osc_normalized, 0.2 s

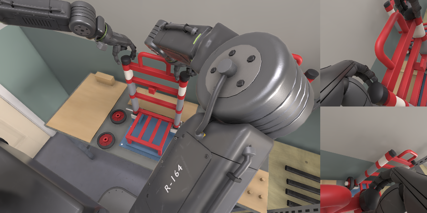R 581 -97 457, -1 -1 -100, 82 -58 -1, 44, tips 12 11 105, 20 68 106, 5 67 106, -8 34 51, -18 33 46. L 554 134 457, -1 0 -100, -90 43 1, 44, tips 13 -10 105, 20 -67 105, 5 -68 106, -8 -34 51, -18 -34 46. Base. Camera 162 -223 890, 50 27 -83, 47 -88 0

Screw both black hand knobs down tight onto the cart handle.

[0.005, -0.004, 0.006, 0.005, -0.006, 0.624, -0.11, 0.000, 0.000, 0.000, 0.000, 0.000, 0.000, 0.000, 0.000, 0.000, 0.000, 0.000, 0.000, 0.000, 0.000, 0.000, 0.001, -0.003, 0.006, 0.009, 0.006, 0.629, -0.10, 0.000, 0.000, 0.000, 0.000, -0.004, 0.006, 0.006, 0.002, 0.000, 0.000, -0.003, 0.006, 0.000, 0.000, 0.000, 0.000, 0.000, 0.000]
